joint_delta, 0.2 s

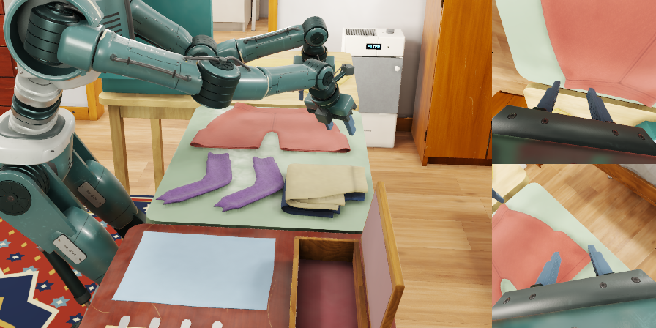R joints 71 2 -82 46 -105 45 -9, 650 68 799, 39 45 -80, 77 -64 2, 53. L joints 52 3 -5 54 -12 -102 80, 611 296 801, 5 31 -95, -99 14 -1, 51. Torso joints 340. Base. Camera 360 -1423 1414, 3 90 -43, 100 -4 0

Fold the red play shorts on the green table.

R492470513437518482457497 L523499504452498516513500
